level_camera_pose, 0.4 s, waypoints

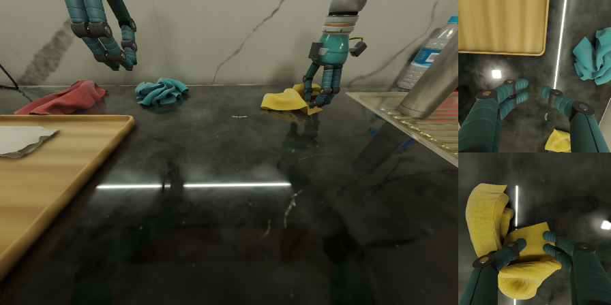R 234 177 419, 1 100 -2, 16 -2 -99, 26, tips 0 -22 146, 12 21 146, -12 21 146. L -181 55 306, 1 100 1, 1 -1 100, 20, tips 0 19 145, 12 -18 146, -12 -18 146. Base. Head 0 42. Camera 1051, 0 67 74, 100 0 0
R559544355501600498516498401026t500500500i500500500m500500500 L455514327501600501501499600020t500500500i500500500m500500500 B500500500 E500500

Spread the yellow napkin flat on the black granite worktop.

R558545355501600499516498401026
